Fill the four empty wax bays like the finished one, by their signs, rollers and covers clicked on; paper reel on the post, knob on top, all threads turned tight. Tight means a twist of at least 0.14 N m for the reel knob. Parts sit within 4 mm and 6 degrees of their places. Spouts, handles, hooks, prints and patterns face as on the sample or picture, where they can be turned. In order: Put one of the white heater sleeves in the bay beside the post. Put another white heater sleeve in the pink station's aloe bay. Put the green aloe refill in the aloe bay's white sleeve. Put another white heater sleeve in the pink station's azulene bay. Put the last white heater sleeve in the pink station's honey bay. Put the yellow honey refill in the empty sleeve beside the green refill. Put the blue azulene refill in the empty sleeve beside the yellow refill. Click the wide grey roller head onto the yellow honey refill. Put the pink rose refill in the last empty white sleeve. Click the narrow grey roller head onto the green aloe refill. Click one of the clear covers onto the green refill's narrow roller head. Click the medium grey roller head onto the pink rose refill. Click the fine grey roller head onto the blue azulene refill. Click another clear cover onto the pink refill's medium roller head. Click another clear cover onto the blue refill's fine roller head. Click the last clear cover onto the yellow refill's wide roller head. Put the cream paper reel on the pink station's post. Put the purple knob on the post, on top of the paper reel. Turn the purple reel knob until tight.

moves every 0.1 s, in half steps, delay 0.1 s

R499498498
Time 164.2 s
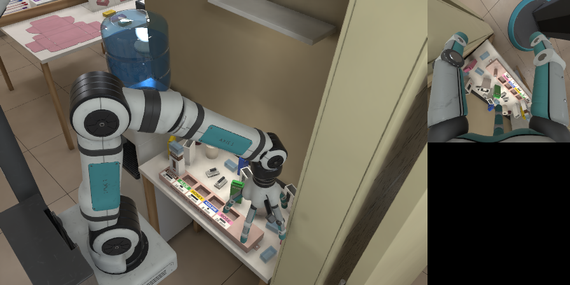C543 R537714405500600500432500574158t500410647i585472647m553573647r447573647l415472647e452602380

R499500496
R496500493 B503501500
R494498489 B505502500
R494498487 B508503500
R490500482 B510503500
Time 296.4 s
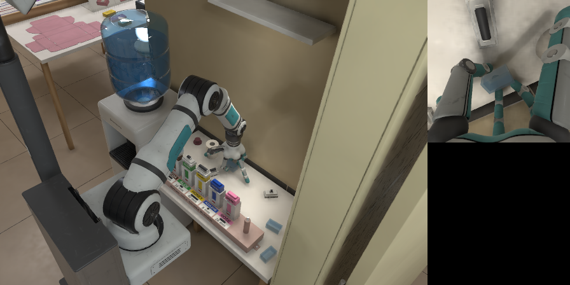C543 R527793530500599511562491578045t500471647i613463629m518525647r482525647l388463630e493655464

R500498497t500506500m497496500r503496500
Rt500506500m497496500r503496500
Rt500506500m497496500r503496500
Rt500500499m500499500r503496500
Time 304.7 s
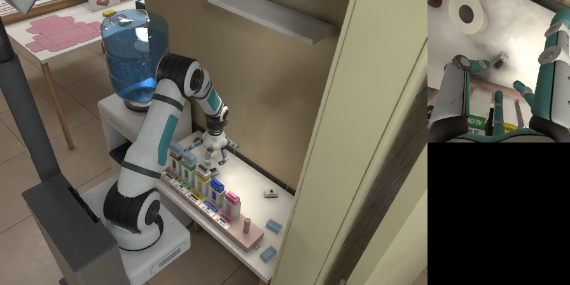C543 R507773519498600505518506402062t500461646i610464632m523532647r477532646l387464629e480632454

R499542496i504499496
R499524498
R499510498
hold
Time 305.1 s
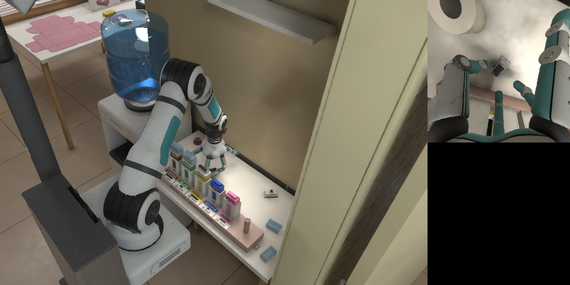C543 R507782519499600506518506402062t500461646i611464631m523532647r477532646l387464629e482638458

hold
R500498497
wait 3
R500504497
R500512497
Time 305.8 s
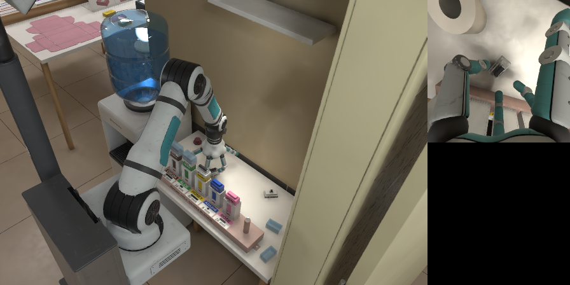C543 R507783519499600506518506402062t500461646i611464631m523532647r477532646l387464629e482639459

R502522499
R502530499501502502500
R500532497
R500530497
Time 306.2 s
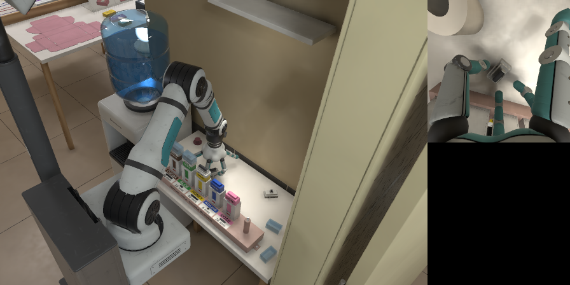C543 R507789519498600506517506402062t500461646i611464631m523532647r477532646l387464629e484643461

R500526497
R500520497t500501500i502499498m499499500r500499500
R500512497t500504500m497496500r502496500
R499506498
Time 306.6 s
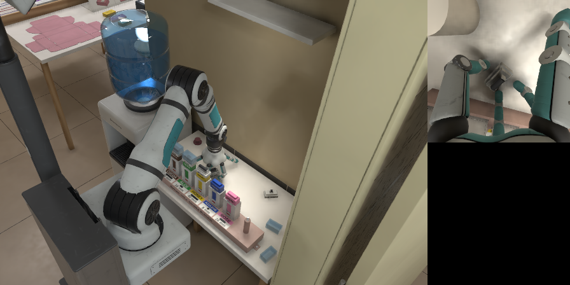C543 R507794519498600506518506402060t500462646i611464631m522531646r477531646l387464629e485647463

Rt500504500m497496500r503497500
Rt500504500m498496500r503497500
Rt500504500m498496500r503497500
Rt500504500m498496500r502496500
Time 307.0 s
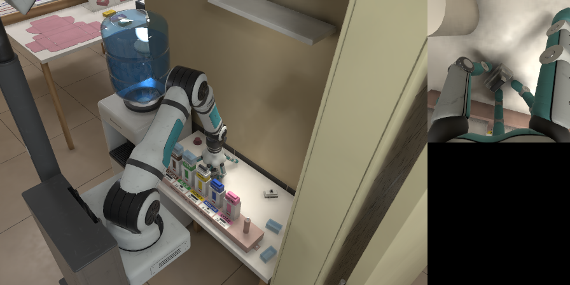C543 R507794519499600506517506402051t500467646i611464631m520527646r480527646l387464629e485647464

Rt500504500m498497500r502496500
Rt500504500m497497500r502496500
Rt500504500m497497500r502497500
Rt500504500m498497500r503497500
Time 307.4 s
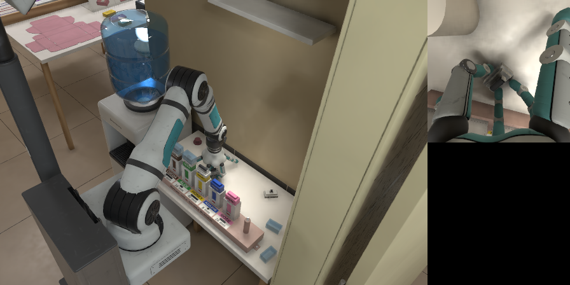C543 R507794519498600506517506402042t500472646i611464631m517524646r483523646l387464629e485647464

Rt500504500m498497500r503497500
Rt500504500m498497500r503497500
R500500497t500499500m498497500r499500500
Rm498497500r499501500
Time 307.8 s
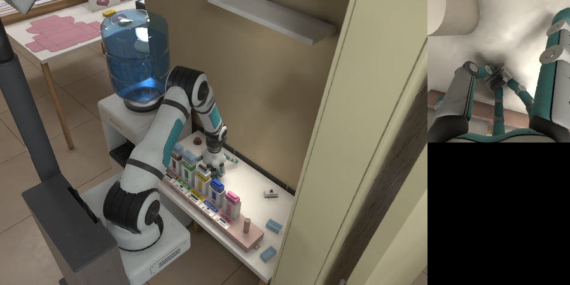C543 R507794519498600506517506402035t500475647i611464631m515520646r485521646l387464629e485647464

Rm498497500
Rm498497500
Rm498497500
Rm498497500
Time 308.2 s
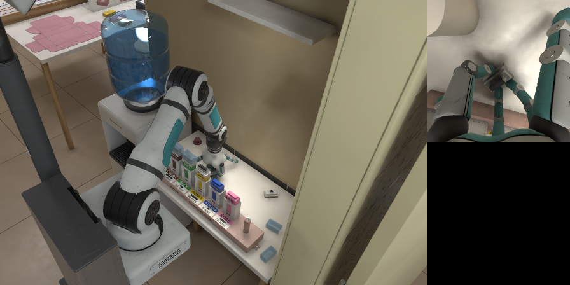C543 R507794519498600506517506402034t500473646i611464631m513517646r484522646l387464629e485647464

Rm498497500
Rt500507497i501500499m497496498r503496498l501500501
Rt500520489i499500501m491487491r510486492l504501504
Rt500531480i496501504m485478482r517478484l506502505
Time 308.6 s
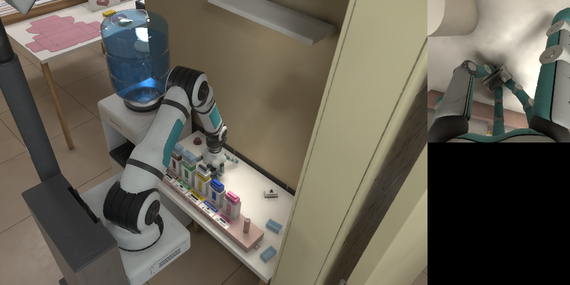C543 R507794519498600506517506402031t500474646i611464631m511516646r485520645l388464629e485647464

Rt500532478i493502505m484475479r516478484l506502505
Ri493502506r511480487l506502505
Ri494502505m489473481r507481489l506502505
R500496497i494502504m490473481l506502505
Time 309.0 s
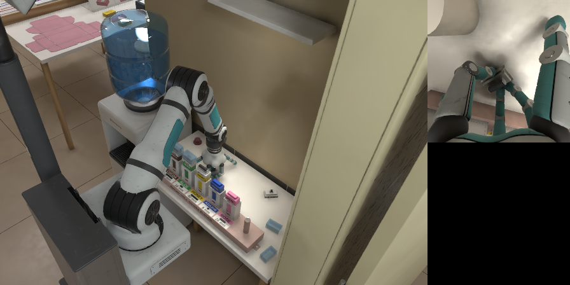C543 R507795519498600506518506402023t500477644i605466636m506517644r492517642l394466635e485647464

R500486497i496501503m491472481r506480488l506502504
R500470497m492472481l505502504
R500444497i496501502r505480488
R499422498i499501501m492471481l504501502
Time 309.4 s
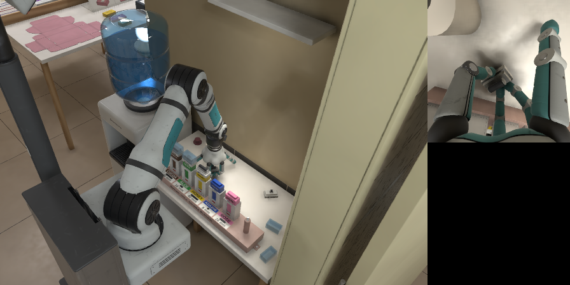C543 R507790519498600506517506402023t500477644i600467640m507516644r492517642l401468640e484645462

R499408498m493471481r504480489l500500499
R500402497i498501501
R500400497t500531478i500499500m493471480
R500400497499498498500
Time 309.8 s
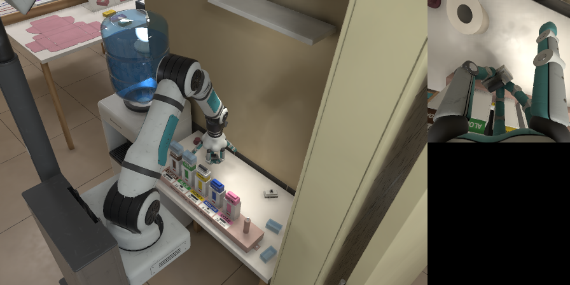C543 R507770519498600507518507402023t500477645i597469642m507516644r492517643l406469644e481633454

R504402489499490498500i499500500m494470481r503480490
R507406476499478498500i501500500
R513424456499456498500m495470480r502480490
R520448437499434498500i498501501
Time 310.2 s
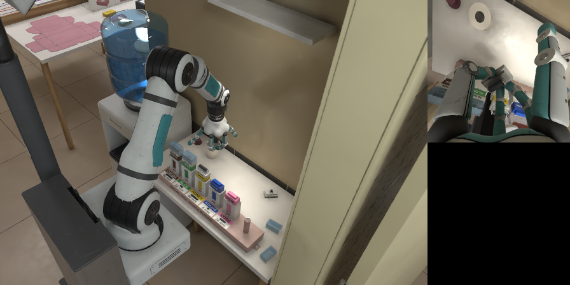C543 R508748514499600506536506407023t500477645i598468641m508516645r492517643l406469644e476619440

R526472424497422497500
R525490417497414497500t500530479m495470480r500480490
R524498416496410498500i497501502
R527498416496410498500
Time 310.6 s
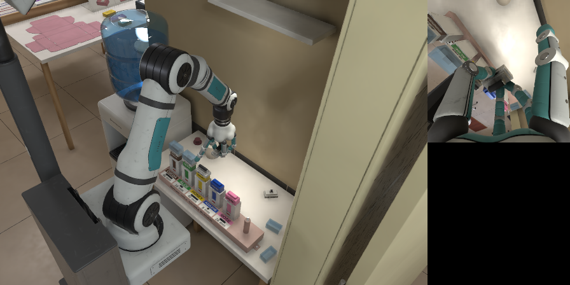C543 R514744497498600503585503447024t500477645i595469643m508516645r491516643l406470644e476613430

R527498416499412498500m496469481r499480491
R526500414499412498500
R525500417497412500500
R525498420497414500500i501500499m497469480r499481491
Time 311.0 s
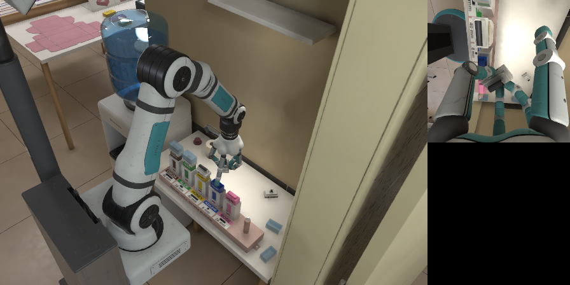C543 R519744481498600501600502503024t500477645i594469644m508515645r491516643l406470644e476610424

R525506423497418500500
R522514425497422500500
R516528443498438501500i498501501m497469480r498481491
R511538463498460501500
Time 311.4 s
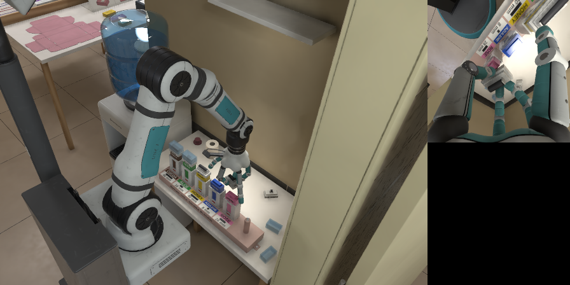C543 R524748463497600498578503563024t500476645i594470643m509515645r491516643l406470644e478609417

R505532481500480500500i497501501m498468480r497481492
R501518492
R499506496499500498500i498501501r496481492
hold
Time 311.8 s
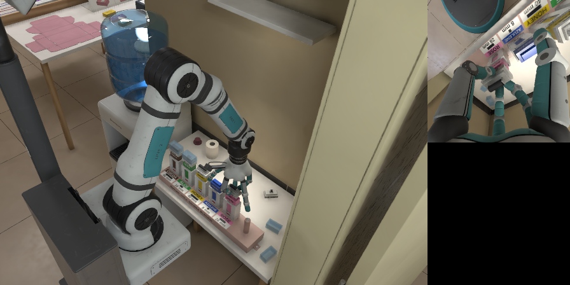C543 R525753461498600498572503570024t500476645i591471644m509515645r491516643l406470644e480610419

hold
hold
R499500498i499500500m499468480r495482492
R499502498497498500500
R499508498
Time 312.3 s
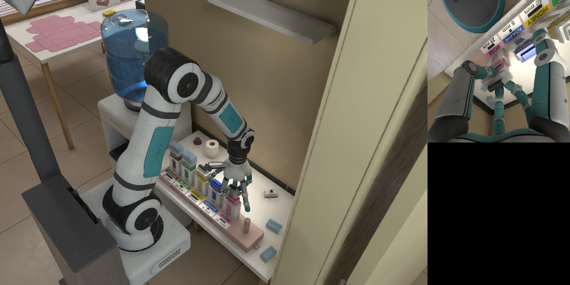C543 R525753461498600497572503569024t500476645i590471645m509515645r490516643l406470644e481610419

R499512498
R500512497
R500514497t501532478r494481493
R500516497
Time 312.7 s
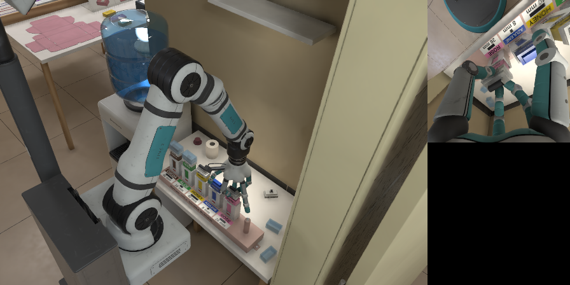C543 R525756461498600496571504570024t500476645i589471645m509515645r490516643l406470644e482612421

R497516497
R497520497
R497522497
R497522497m485477481r513481485
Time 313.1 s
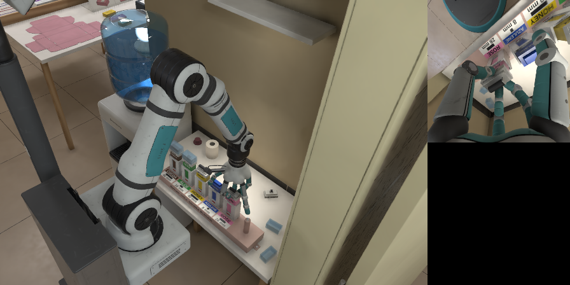C543 R525758461498600496571504570024t500476645i589471645m509515644r489516643l406470644e484613423

R496516495
hold
hold
hold
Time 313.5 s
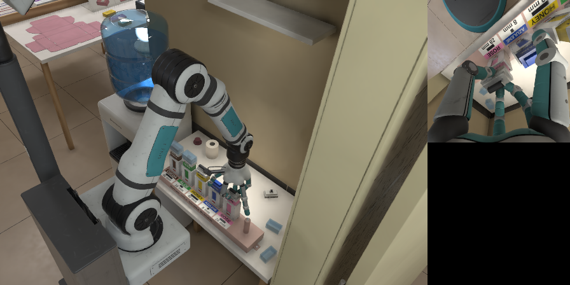C543 R525759461498600496571504570023t500477644i589471645m506516643r492516642l406470644e484613423

R499504496t500517492m494487493r505490494l497499498
R499496496t500499500m500499500r500499500l499500500
R499496498m501500500r499500500
Rr499500500
Rt500500499m500500499r500501499
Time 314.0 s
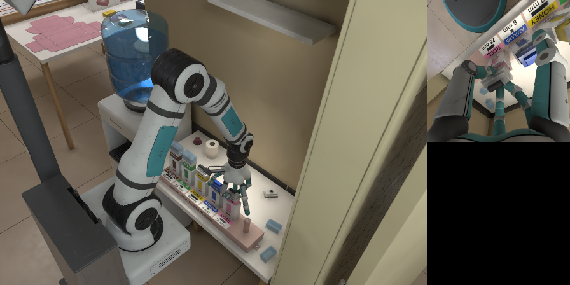C543 R525759461498600496571504570027t500474645i589471645m507517645r491517643l405470644e484613423

R499498496i502499499m501501500r499501500
Rt500495500i504499498m504505500r496505501l497499498
Rm505505500r495505501
Rr497503500
R500496497t500498501i510496494m506505501r496503501l492497494
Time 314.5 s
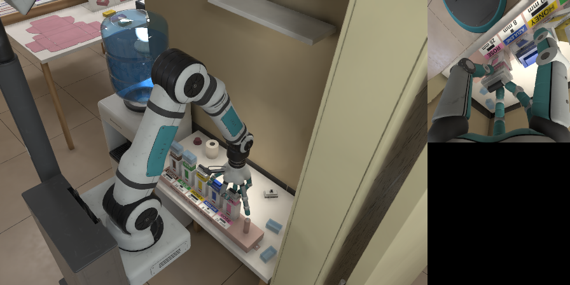C543 R524759461498600496571504570037t500470645i592470643m511521644r487522644l403469642e484613423

R500486497i515495490m506504502r496503502l491497493
R502470499t500499502i515495490m505503502r496503503l488496490
R504454502500496500500i512496491m504502501r497502502l491497492
R512446508500492500500i508497493m502500501l492497493
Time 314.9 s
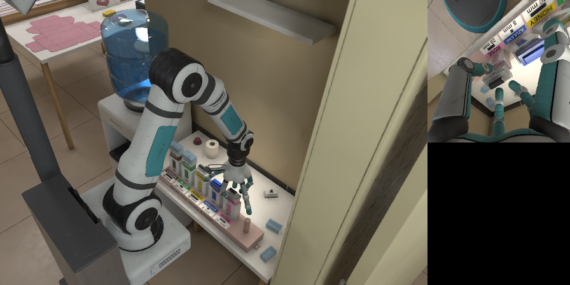C543 R525755461498600496571504570045t500468646i605466636m517525646r483525645l395466636e482611421

R536462525502480499500t500501499i504499496m500499500r500499500l496498496
R560488541503466500500t500501500i502499498m500499501r500500501
R578524557503454503500
R587554565503448500500
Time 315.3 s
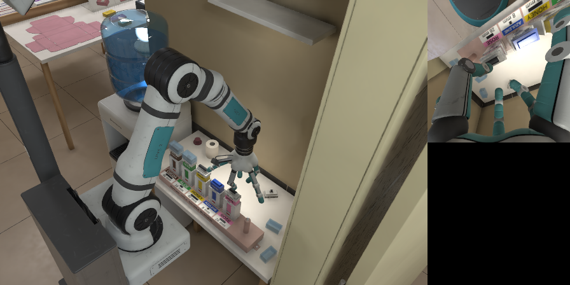C543 R534748469498600497556504583046t500469646i612463629m518525647r482525647l388463629e486614424

R589580567504448499500
R586594564504448499500
R584594561504448499500
R578586557504452499500
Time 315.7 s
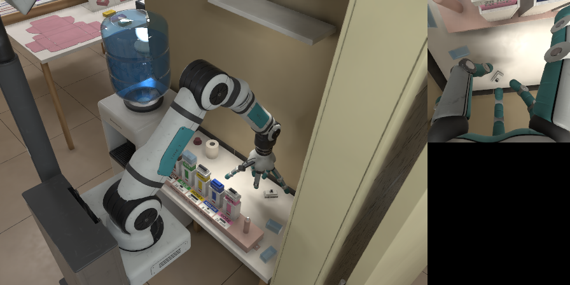C543 R552764482498600498523503597046t500469647i613463629m518525647r482525647l388463629e500628435

R558570543503464497500
R536552525503478497500
R517528512503490497500
R506512501
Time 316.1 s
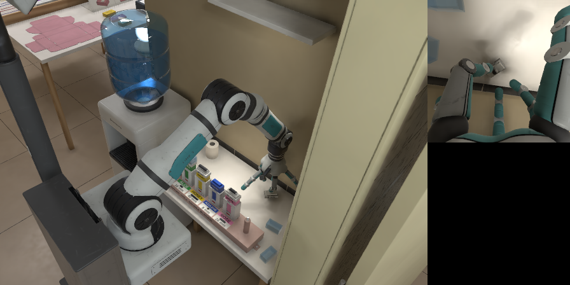C543 R565781492499600499494501600046t500469647i613463629m518525647r482525647l388463629e511647444

hold
hold
R499500498
hold
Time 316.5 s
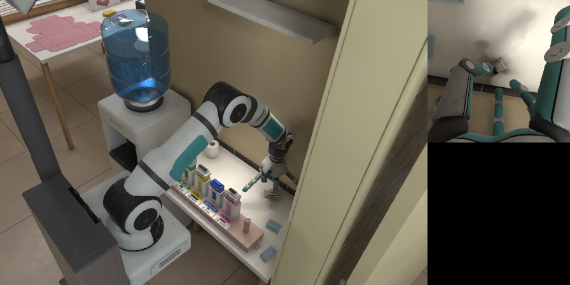C543 R566782492499600500494500600046t500469647i613463629m518525647r482525647l388463629e511647444

hold
hold
R500504497
R500512497
R500524497502500499500
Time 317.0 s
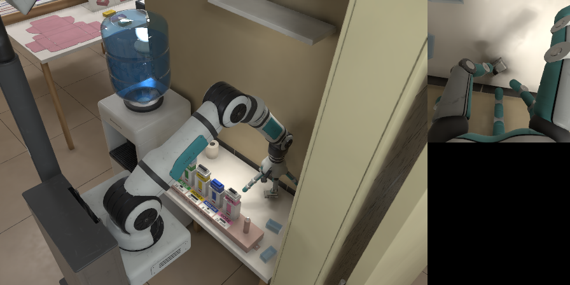C543 R566782492500600500494500600046t500469647i613463629m518525647r482525647l388463629e511648444

R499532498
R499534498
R499534498
R500526497
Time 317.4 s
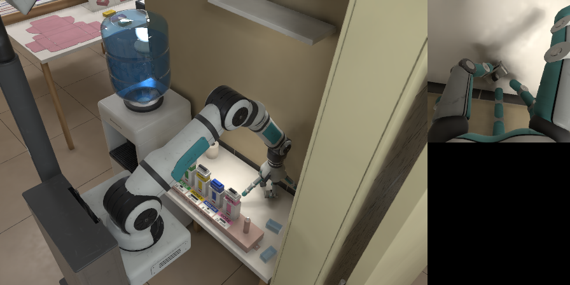C543 R566790492500600500494500600046t500469647i613463629m518525647r482525647l388463629e514653446

R500520497t500502500m498498500r502497500
R500512497t500505500m496495500r504495500
R499508498t500505500r504494500
Rt500505500m496495499r504494499
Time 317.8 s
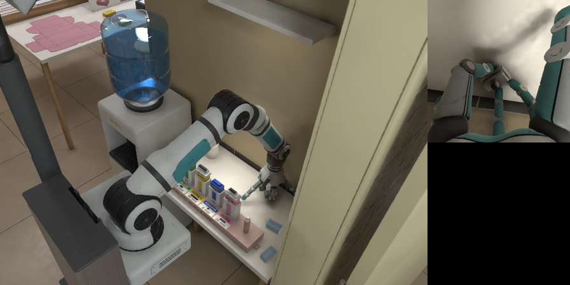C543 R566794492500600500494500600042t500471647i613463629m517523647r484523647l388463629e514656447

Rt500505500m496495500r504494500
R499502496t500505500m497495500r504495500
Rt500501500m498498500r500499500
Rt500514492i498501502m493490493r507490493l502501502
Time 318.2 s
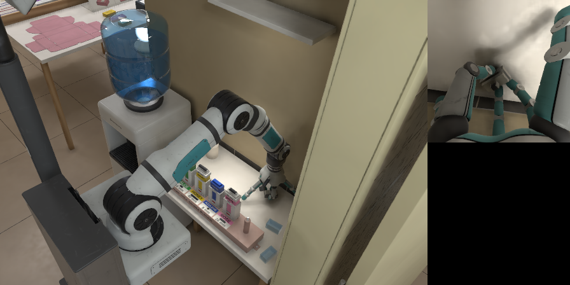C543 R566794493500600501494499600031t500475647i613463629m513519648r487518648l388463629e514656447

Rt500526483i494502505m486481485r514480485l503502503
Rt500535474m482474478r519474478l506502505
Rt500533476i494502505m484475481r517474480l506502505
R497496497i494502505r515474480l506502505
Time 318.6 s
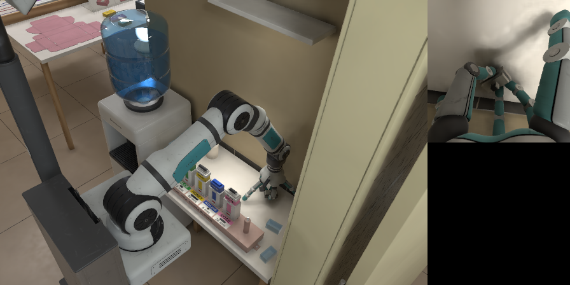C543 R566795492500600500494500600025t500478645i608465633m510517645r490517645l391465632e514656447

R497484497t500532477i494502505m486475481l506502505
R492468496500504500500i494502504l506502504
R473442489500516500500i494502504l506502504
R450416484500530500500i494502504l506502504
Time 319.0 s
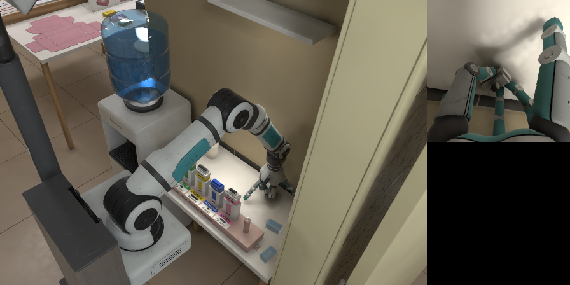C543 R565792492500600500496500600025t500478645i602467638m510517645r490517645l397467637e513653446

R424402477500546500500i493502504m486474481r514473480l507502504
R403398471500560500500i493502504l507502504
R395396467500566500500m487474481r513473480l507502504
R394398465500564503500i496502502l505502503
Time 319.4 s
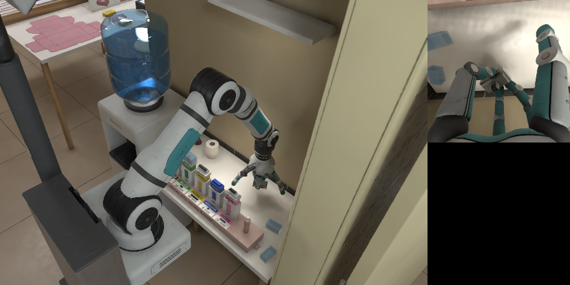C543 R549772488501600500529499596025t500478645i594469643m510517645r490517645l405469642e501632440

R390400464500558503500
R390408464498550501500
R394438465498530501500
R405474469500510503500
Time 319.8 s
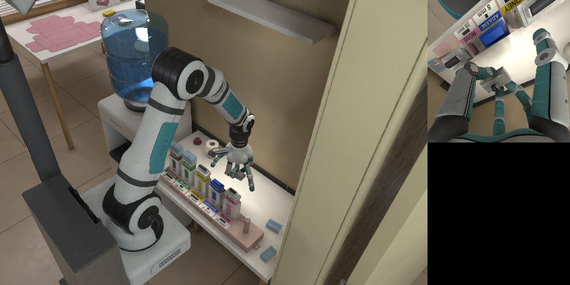C543 R525750481501600500567499574025t500478645i590471645m510517645r490517645l410471645e480613427

R435512478500502503500
R466536487
R488532495i499500500m488473481r512472480l501500500
R497516497
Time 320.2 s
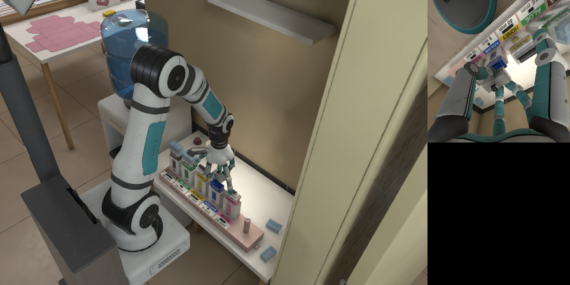C543 R510752476501600500571500571025t500478645i590471645m510517645r490517645l410471645e474610424

hold
hold
hold
R500502500500498500500
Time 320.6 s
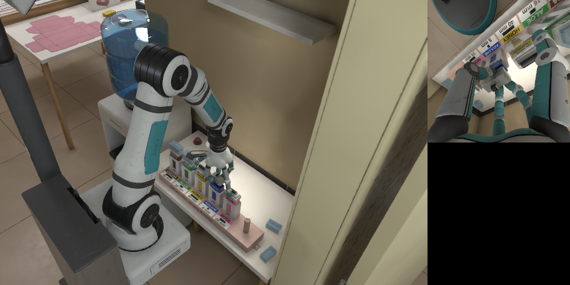C543 R510753476500600500571500571025t500478645i589471645m510517645r489517645l411471645e474610424

R500506500500496500500
R500510497
R500514497500498500500m489473481r511472480
R500516497
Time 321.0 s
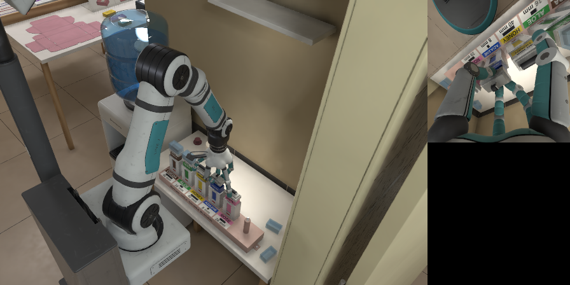C543 R510755476500600500569500572025t500478645i589471645m510517645r489517645l411471645e475611426

R500514497
R500514497
R499520496
R499524496m490473482r510473482
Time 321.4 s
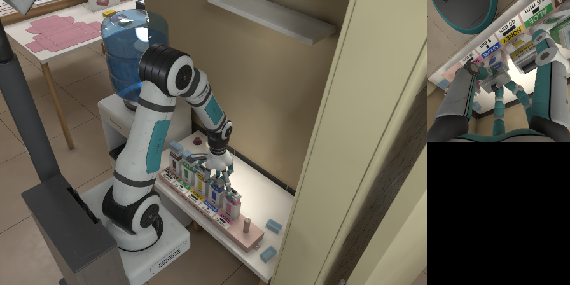C543 R510758476500600500569500572025t500477645i589471645m511516645r490516645l411471645e476612428

R499526496500500500500m484476481r516477482
R500522497
R499520496
hold
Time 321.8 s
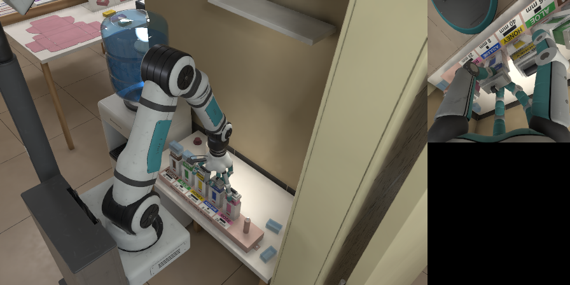C543 R510760476501600500569500572024t500478645i589471645m508517644r492517644l411471645e477613429

R500518497
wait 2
R500506497t500517491m493487493r507486493
R500496497t500501500m500499500r500499500
R500496497t500499500m501500500r499500500
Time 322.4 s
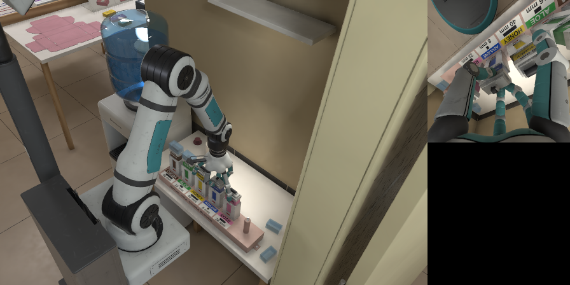C543 R510760476501600500569500572024t500478644i589471645m507518644r493518644l411471645e477613429

Rm500500499r500500499
Rt500500499m500500499r500500499
Rt500500499i502499499m501501499r499501499l498500499
Rt500496499i503499499m504504500r496504500l497499499
Rt500493500i513496493m508506501r492507501l487496493
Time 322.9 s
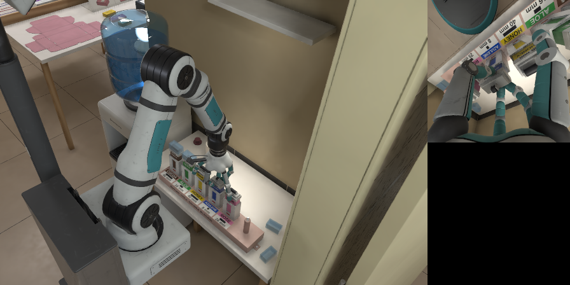C543 R510759476501600500569500572029t500475645i589471645m509520644r491520645l411471645e477613428

Rt500492501i516495490m508505502r492505502l484495491
Rt500496502i515495490m506503502l485495490
R500496497i511496491r497501501l489496491
R500490497t500501501i508497494m502501501l495498496
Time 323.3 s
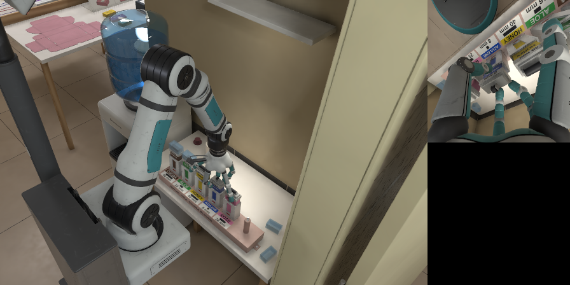C543 R510759476501600500569500572045t500468646i604466636m516525646r484525646l395466636e477613428

R499478498r499500500l493498493
R499462498i503499497l493498494
R500448497l496499496
R500452497i501500499
